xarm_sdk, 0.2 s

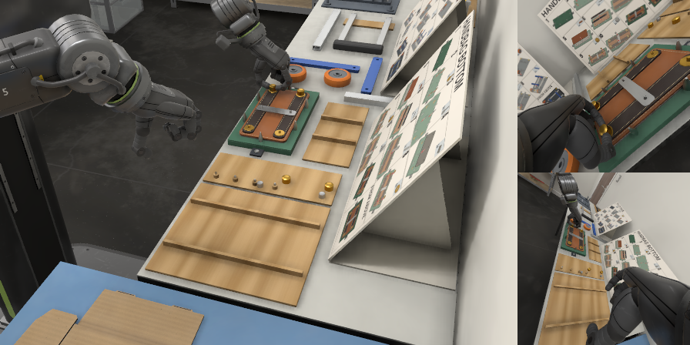R 457 -205 206, 0 1 -100, 57 82 1, 39, tips 13 4 97, 13 74 98, 5 37 63, -8 34 55, -18 33 50. L 448 293 24, 0 0 -100, -100 1 0, 5, tips 14 -26 90, 15 -50 91, 5 -38 52, -8 -35 47, -18 -35 43. Base. Camera 794 -787 663, -27 75 -61, 95 32 -2
right.set_servo_cartesian([457.0, -205.0, 205.5, 179.7, -0.3, 144.9])
right.set_gripper_position(407)
right.move_thumb(13.0, 4.3, 96.6)
right.move_index(12.7, 74.1, 97.6)
right.move_middle(5.3, 36.8, 62.5)
right.move_ring(-8.4, 33.5, 55.3)
right.move_little(-18.2, 32.9, 49.8)
left.set_servo_cartesian([448.1, 293.3, 24.5, 179.8, -0.2, -90.4])
left.set_gripper_position(55)
left.move_thumb(14.3, -26.4, 90.4)
left.move_index(15.2, -50.2, 91.3)
left.move_middle(5.2, -38.1, 52.4)
left.move_ring(-8.1, -35.2, 47.3)
left.move_little(-18.2, -34.7, 42.9)
base.move(0.0, 0.0, 0.0)

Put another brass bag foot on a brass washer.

right.set_servo_cartesian([456.9, -205.0, 205.6, 179.7, -0.3, 144.9])
right.set_gripper_position(413)
right.move_thumb(13.3, 3.5, 96.2)
right.move_index(13.3, 74.0, 97.5)
right.move_middle(5.3, 36.8, 62.6)
right.move_ring(-8.4, 33.7, 55.0)
right.move_little(-18.0, 33.0, 49.5)
left.set_servo_cartesian([448.0, 293.1, 24.5, 179.8, -0.2, -90.4])
left.set_gripper_position(0)
left.move_thumb(14.3, -28.4, 89.4)
left.move_index(15.2, -49.2, 90.3)
left.move_middle(5.2, -37.7, 52.8)
left.move_ring(-8.1, -36.2, 47.3)
left.move_little(-17.8, -34.4, 43.7)
